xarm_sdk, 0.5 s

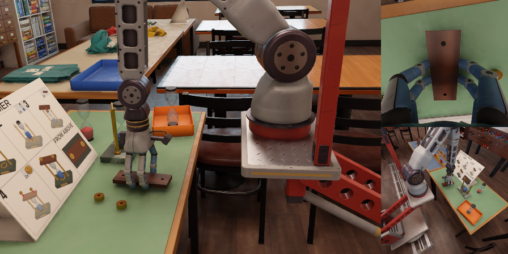R 627 53 804, 0 0 -100, 10 99 0, 51, tips 18 -34 146, 18 33 146, -18 33 146, -18 -34 146. Base. Camera 369 939 1337, 12 -91 -39, -99 -12 -3
arm.set_servo_cartesian([627.1, 53.3, 804.5, 179.8, -0.2, 174.0])
arm.set_gripper_position(341)
arm.move_thumb(18.5, -33.5, 146.3)
arm.move_index(18.4, 33.1, 146.4)
arm.move_middle(-18.4, 33.0, 146.2)
arm.move_ring(-18.4, -33.6, 146.1)
base.move(0.0, 0.0, 0.0)

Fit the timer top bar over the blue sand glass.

arm.set_servo_cartesian([626.9, 53.3, 820.7, 179.8, -0.2, 173.9])
arm.set_gripper_position(242)
arm.move_thumb(18.5, -19.8, 143.4)
arm.move_index(18.4, 13.0, 141.8)
arm.move_middle(-18.4, 12.9, 141.7)
arm.move_ring(-18.4, -13.8, 141.6)
base.move(0.0, 0.2, 0.0)
